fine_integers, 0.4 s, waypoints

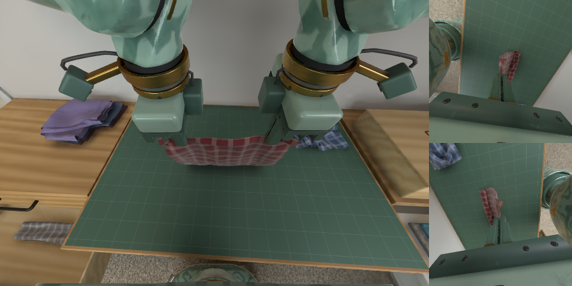R 366 -105 1064, 13 1 -99, -99 -1 -13, 2. L 364 60 1062, 12 -1 -99, 99 0 12, 2. Base. Head 0 52. Camera 178 0 1282, 62 0 -78, 0 -100 0
36633,-10492,106364,-21617,21403,-1223,208,36383,6037,106217,21506,21600,1262,201,0,0,0,17,9006

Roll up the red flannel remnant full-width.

34185,-9589,114744,-20832,20783,-2525,211,34114,6878,114503,20829,20927,2595,0,36,-7,2,17,9019
